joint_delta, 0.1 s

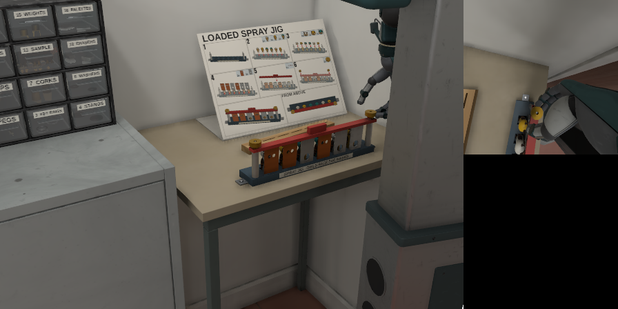R joints 21 69 122 -11 86, 367 -84 123, 19 57 -80, -23 -76 -60, 38, tips 15 20 125, 23 72 125, 7 74 125. Torso joints 942. Base. Camera -722 516 551, 89 -20 -42, -23 -97 -2

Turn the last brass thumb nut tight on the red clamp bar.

R474503521476830485t500500500i500496499m499496500 B500500500
